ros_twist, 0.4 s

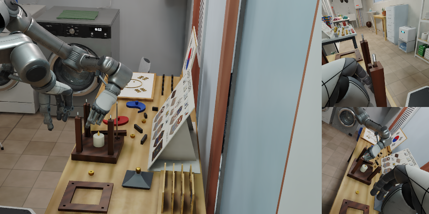R 482 -353 301, 1 0 -100, 27 96 0, 45, tips 14 20 134, 26 81 135, 7 81 135, -11 43 71. L 471 62 87, -45 -3 -89, 1 100 -3, 18, tips 15 -27 134, 16 -75 135, 7 -46 79, -11 -43 71. Base. Camera 848 -1397 842, -6 91 -41, 100 9 4

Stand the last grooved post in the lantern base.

right_twist: {linear: {x: 0.000, y: 0.000, z: 0.000}, angular: {x: 0.00, y: 0.00, z: 0.00}}
right_gripper: {position: 0.046}
right_thumb: {thumb_x: 0.000, thumb_y: 0.000, thumb_z: 0.000}
right_index: {index_x: 0.000, index_y: 0.000, index_z: 0.000}
right_middle: {middle_x: 0.000, middle_y: 0.000, middle_z: 0.000}
right_ring: {ring_x: 0.000, ring_y: 0.000, ring_z: 0.000}
left_twist: {linear: {x: 0.045, y: 0.050, z: 0.091}, angular: {x: 0.06, y: -0.27, z: 0.15}}
left_gripper: {position: 0.018}
left_thumb: {thumb_x: 0.000, thumb_y: 0.000, thumb_z: 0.000}
left_index: {index_x: 0.000, index_y: 0.000, index_z: 0.000}
left_middle: {middle_x: 0.000, middle_y: 0.000, middle_z: 0.000}
left_ring: {ring_x: 0.000, ring_y: 0.000, ring_z: 0.000}
cmd_vel: {linear: {x: 0.000, y: 0.000}, angular: {z: 0.000}}
